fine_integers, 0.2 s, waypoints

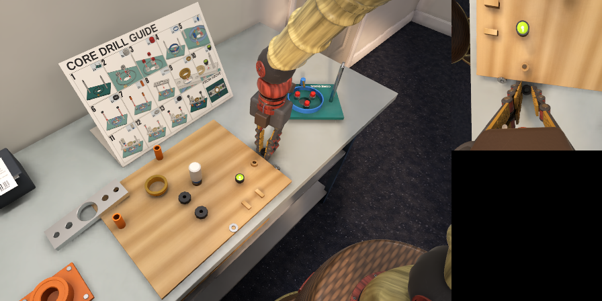R 495 -156 23, 0 0 -100, 99 17 0, 21. Camera 170 294 700, 46 -42 -78, -69 -72 -1
49534,-15633,2338,-20243,-24010,20,2129

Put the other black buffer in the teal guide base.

49562,-15969,4662,-20253,-24020,19,1246
